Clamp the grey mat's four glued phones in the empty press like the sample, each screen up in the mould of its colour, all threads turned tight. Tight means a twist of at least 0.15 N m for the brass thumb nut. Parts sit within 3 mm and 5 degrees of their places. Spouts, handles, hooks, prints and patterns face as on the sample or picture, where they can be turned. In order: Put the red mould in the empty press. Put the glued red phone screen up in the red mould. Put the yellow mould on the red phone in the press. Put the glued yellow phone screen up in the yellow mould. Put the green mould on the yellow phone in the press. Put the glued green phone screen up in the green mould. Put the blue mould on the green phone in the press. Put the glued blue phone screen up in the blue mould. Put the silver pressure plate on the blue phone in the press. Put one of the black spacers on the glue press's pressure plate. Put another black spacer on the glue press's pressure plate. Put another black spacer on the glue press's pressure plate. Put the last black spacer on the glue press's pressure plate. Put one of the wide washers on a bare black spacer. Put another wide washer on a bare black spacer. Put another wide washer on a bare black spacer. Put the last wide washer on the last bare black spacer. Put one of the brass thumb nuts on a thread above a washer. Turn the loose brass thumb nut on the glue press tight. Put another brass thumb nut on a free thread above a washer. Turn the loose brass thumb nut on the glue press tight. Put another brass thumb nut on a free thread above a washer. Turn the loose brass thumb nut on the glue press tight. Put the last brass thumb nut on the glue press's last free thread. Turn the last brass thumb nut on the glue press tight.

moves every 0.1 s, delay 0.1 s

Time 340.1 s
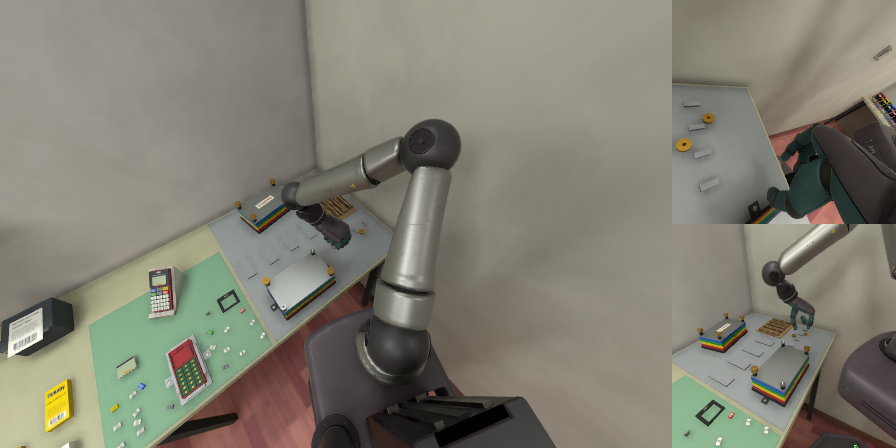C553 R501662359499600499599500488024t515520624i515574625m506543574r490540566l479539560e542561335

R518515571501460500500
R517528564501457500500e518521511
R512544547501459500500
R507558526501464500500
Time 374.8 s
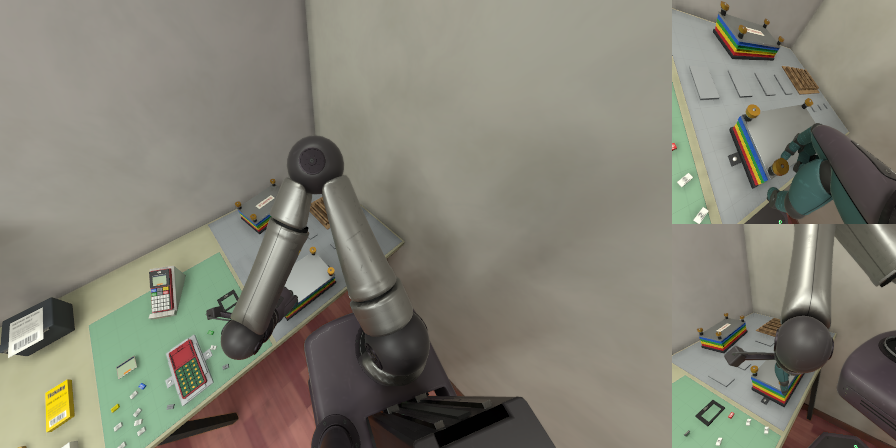C553 R460671298500600500528500596026t515520624i515577626m506544574r490540566l478539559e489564328

R491500473i499497500
R479500485i500495499
R475500500i502493499
R478500517
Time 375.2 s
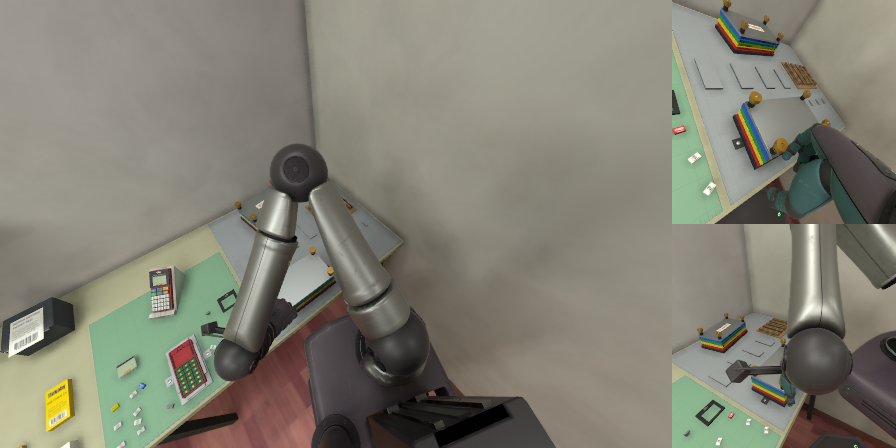C553 R455671292500600500528500596024t515520624i514573625m506544574r490540566l478539559e482566325

R493500527
R512499525
R523499515i500503501e522495510
R527499498i499504501
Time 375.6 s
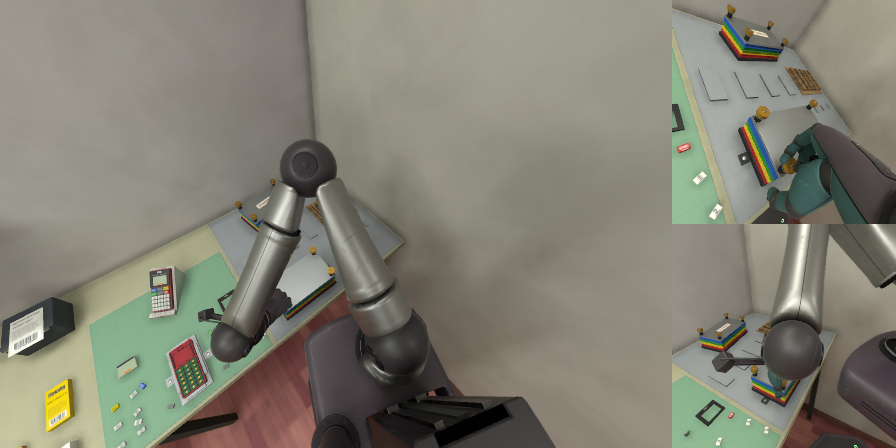C553 R456671300499600500528500596023t515520624i516572625m506544574r490540566l478539559e489564328

R523500482i498503500
R507500472
R491500473
R479500485i500495500
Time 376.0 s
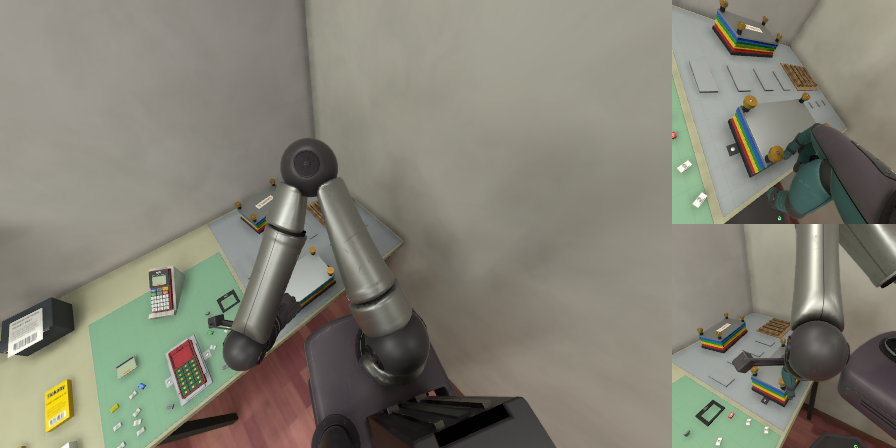C553 R459671293500600500528500596027t515520624i513579625m506544574r490540566l478539559e485565326

R474500500i502493500
R477499517i502493500
R492500527
R512499525i500501500
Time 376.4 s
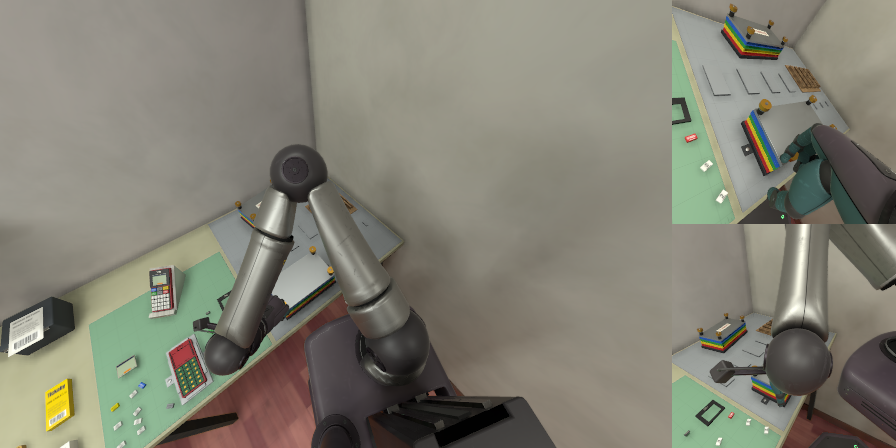C553 R453671296500600500528500596022t515520624i515570625m506544574r490540566l478539559e485566327

R524499514
R526499497i499504500e509497503
R522500482e494501498
R507500472
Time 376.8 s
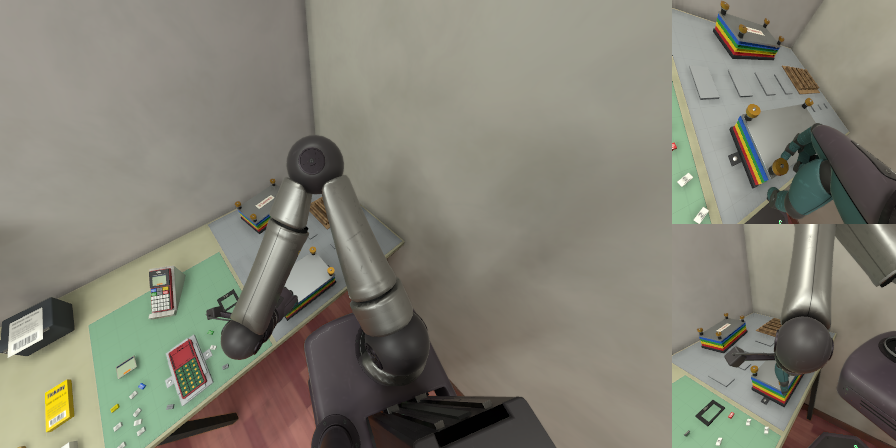C553 R460671298500600500528500596026t515520624i515577625m506544574r490540566l478539559e489564328

R491500473
R479500484i501495500
R474500499i502494500
R477500517i502494500
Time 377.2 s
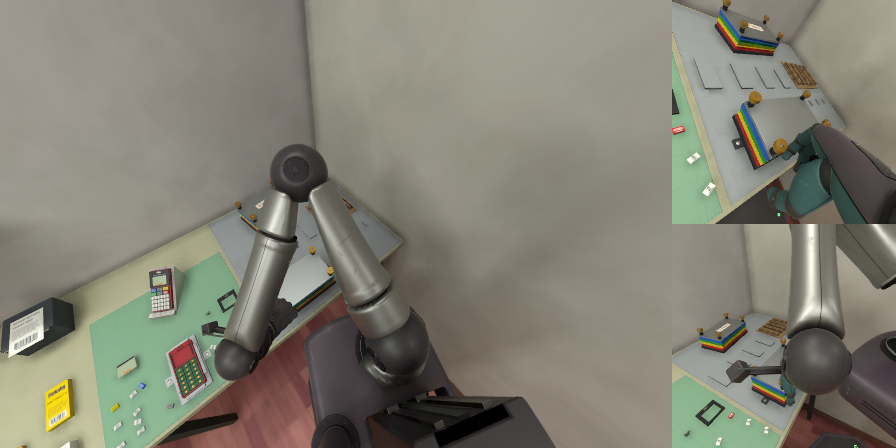C553 R455671292500600500528500596023t515520624i515572625m506544574r490540566l478539559e482566326

R493500526i501499500
R512499524i500501500
R521499516i500502500
R519499508i499505500
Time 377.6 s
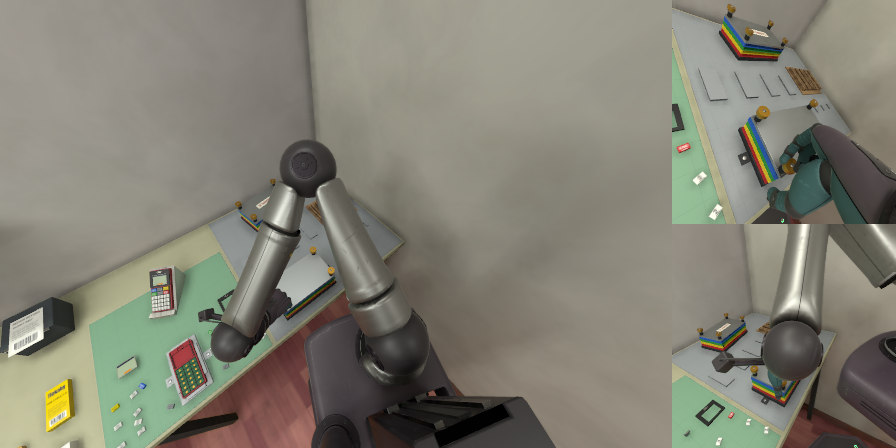C553 R456672300500600500528500596023t515520624i516571625m506544574r490540566l478539559e489564328

Ri498503500
Ri499502500
Ri499500500
Ri500499500
R503500497
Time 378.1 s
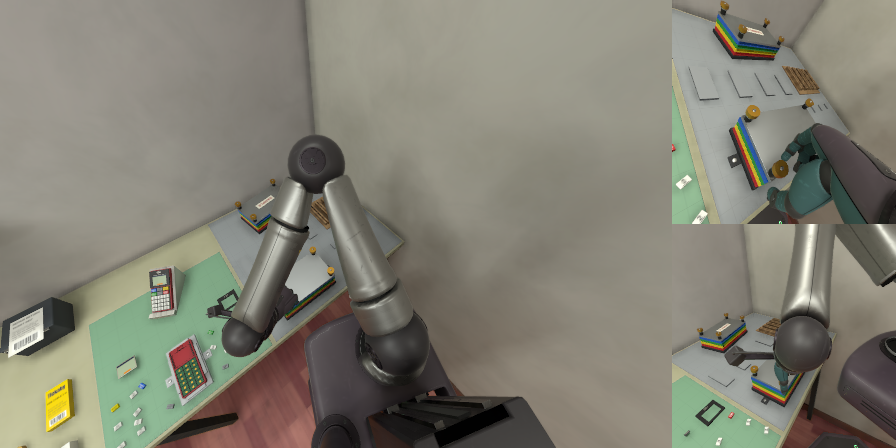C553 R458672301500600500528500596024t515520624i515574625m506544574r490540566l478539559e491564329

R509500489e495503499
R511500480e489504496
R504500473
R491500473
